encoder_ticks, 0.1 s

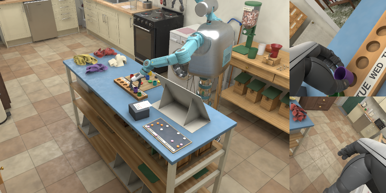R joints 114 38 -55 90 75 -113 44, 489 -231 487, 0 0 -100, 100 0 0, 96, tips 15 -12 123, 21 106 124, 4 106 125. L joints 86 109 -106 102 49 -46 71, 298 670 70, 0 0 -100, -57 -82 0, 26, tips 16 -28 124, 24 -69 125, 7 -68 125. Torso joints 369. Base. Camera -790 1971 1090, 51 -67 -55, -79 -61 0
3345,2478,1424,3067,2898,760,2552,96,15,-12,123,21,106,124,4,106,125,3030,3287,838,3209,2601,1524,2860,26,16,-28,124,24,-69,125,7,-68,125,369,0,0,2048

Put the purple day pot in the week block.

3345,2478,1424,3067,2898,760,2552,96,15,-12,123,21,106,124,4,106,125,3030,3288,822,3201,2600,1555,2872,11,18,-49,117,23,-57,123,6,-58,121,369,0,0,2048
